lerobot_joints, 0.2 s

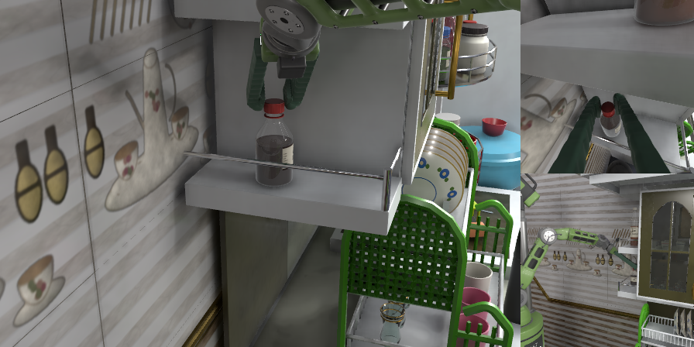R joints -56 24 78 -45 37 58, 634 595 146, 73 34 -59, 42 -91 0, 30. Torso joints 221. Camera -291 288 432, 87 31 -39, 33 -94 -1
{"j1.pos": -55.9, "j2.pos": 24.4, "j3.pos": 78.3, "j4.pos": -44.6, "j5.pos": 36.5, "j6.pos": 57.8, "grip.pos": 21, "t1.pos": 220.7}

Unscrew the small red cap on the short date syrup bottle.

{"j1.pos": -52.2, "j2.pos": 23.4, "j3.pos": 82.0, "j4.pos": -33.1, "j5.pos": 27.8, "j6.pos": 41.0, "grip.pos": 14, "t1.pos": 220.1}
